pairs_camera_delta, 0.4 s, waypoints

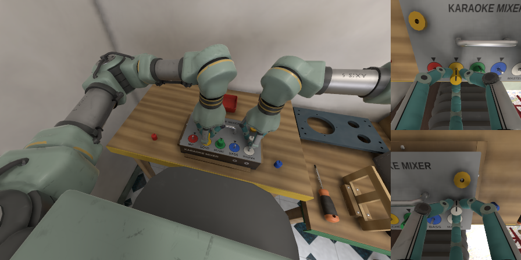R 197 32 501, 0 61 79, 71 56 -43, 14, tips 0 -14 146, 13 9 146, -14 9 145. L 39 19 483, 0 61 79, 96 -21 16, 15, tips 0 16 145, 14 -7 146, -14 -7 146. Base. Camera 486, 0 -62 -79

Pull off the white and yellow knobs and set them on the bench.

R: position x=+13 y=-17 z=-33 rotation rx=-0.3 ry=+0.2 rz=+0.0 grip=-14 thumb thumb_x=+0 thumb_y=+21 thumb_z=-12 index index_x=-25 index_y=-16 index_z=-18 middle middle_x=+24 middle_y=-15 middle_z=-17 | L: position x=-30 y=-21 z=-12 rotation rx=-0.1 ry=-0.1 rz=+0.0 grip=-15 thumb thumb_x=+0 thumb_y=-13 thumb_z=-6 index index_x=-19 index_y=+9 index_z=-11 middle middle_x=+18 middle_y=+10 middle_z=-11 | base forward=+0 left=+0 turn_left=+0.0
